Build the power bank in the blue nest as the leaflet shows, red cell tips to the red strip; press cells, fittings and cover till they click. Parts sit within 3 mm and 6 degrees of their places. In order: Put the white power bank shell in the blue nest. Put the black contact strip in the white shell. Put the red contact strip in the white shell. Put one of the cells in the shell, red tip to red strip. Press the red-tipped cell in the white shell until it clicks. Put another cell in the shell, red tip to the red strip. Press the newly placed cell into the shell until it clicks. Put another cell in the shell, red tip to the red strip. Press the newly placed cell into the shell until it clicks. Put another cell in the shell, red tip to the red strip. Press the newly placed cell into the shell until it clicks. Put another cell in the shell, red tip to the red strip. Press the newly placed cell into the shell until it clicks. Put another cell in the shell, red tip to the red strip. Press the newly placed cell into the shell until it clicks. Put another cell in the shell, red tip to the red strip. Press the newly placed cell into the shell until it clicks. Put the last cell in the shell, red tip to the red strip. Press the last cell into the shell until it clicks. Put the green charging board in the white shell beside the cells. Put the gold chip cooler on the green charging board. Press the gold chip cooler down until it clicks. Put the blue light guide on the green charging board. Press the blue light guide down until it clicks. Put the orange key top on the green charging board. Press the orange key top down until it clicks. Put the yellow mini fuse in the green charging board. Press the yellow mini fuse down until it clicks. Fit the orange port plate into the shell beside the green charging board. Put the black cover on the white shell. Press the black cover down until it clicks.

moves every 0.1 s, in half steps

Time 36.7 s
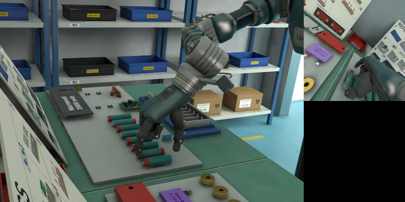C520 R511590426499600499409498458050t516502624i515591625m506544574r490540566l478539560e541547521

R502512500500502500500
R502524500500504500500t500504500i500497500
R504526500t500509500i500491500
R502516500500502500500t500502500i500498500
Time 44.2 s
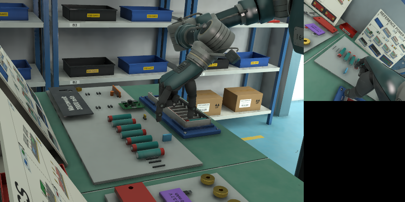C520 R520585461499600499409499458050t516503625i515591625m506543574r490540566l479539559e533551553

R457500410
R457500412500502502500
R459500414
R463504422
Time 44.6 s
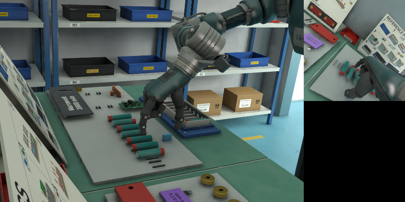C520 R512585445500600500409499459051t515502625i515591625m506543574r490540566l479539559e535548536

R475516445
R486526469
R495524488
R500514496
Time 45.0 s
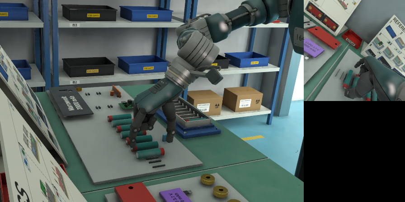C520 R507589434499600499409499459051t515502625i515591625m506543574r490540566l479539559e538548528

R502506500
hold
hold
hold
R504504498
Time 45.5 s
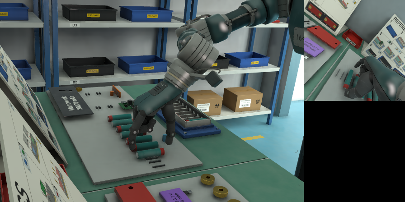C520 R507590434499600499409499459051t515502625i515591625m506543574r490540566l479539559e538548528

R506508496500498500500e500496498
R506514498
R502518500500498500500t500501500i500497500
R502518500t500506500i500492500
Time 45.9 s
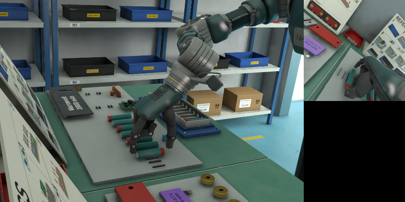C520 R507592434499600499409499458050t515502625i515591625m506543574r490540566l479539559e539549528

R502512500t500510500i500488500
Rt500510500i500495500
Rt500499500
R502502500t500506500i500491500m500500498r500500499l500500499
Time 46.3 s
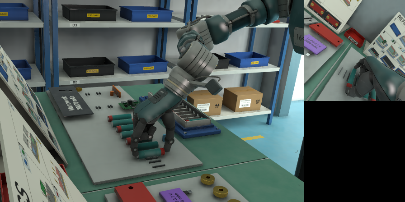C520 R507594434499600499409499458042t515507625i515585625m506543574r490540566l479539559e539549528

Rt500512500i501484499m500500497r500500497l500500497
R502500500t500516499i501482498m500500497l501500497
R504490500t501518499i502482498m500500497r500500497
R504478500m500500497r500500497l501501497
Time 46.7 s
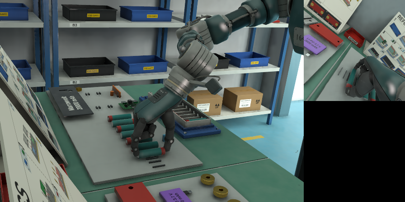C520 R507593434499600499409499458040t515508625i515582625m506543570r490540562l479539556e539549528

R504460502500496502500m500500497
R504450508500488502500i501483498m500500497r500500497l500500498
R513458523500458500500m500500497r500500497l500500498
R524476541500428498500
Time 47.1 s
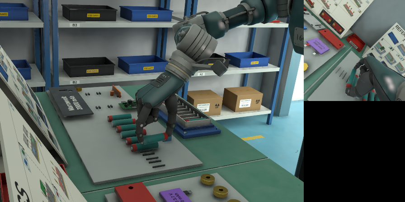C520 R509585437499600499419499441040t515508625i515582625m506543566r491540559l479540553e536547533

R529492550500412500500m500500497r500501498l500501498e474494598
R531496550500408500500
R531498550500408500500
R531500550500408500500m500501499r499501499l500501499
